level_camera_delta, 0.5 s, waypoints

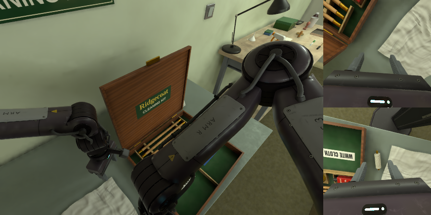R -5 579 88, 1 100 -1, -54 0 -84, 55. L -200 589 243, 0 100 0, -25 0 -97, 68. Base. Head 0 46. Camera 690, 0 72 70, 100 0 0

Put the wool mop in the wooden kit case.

R475564516501500501500 L500500500 B500500500 E499500
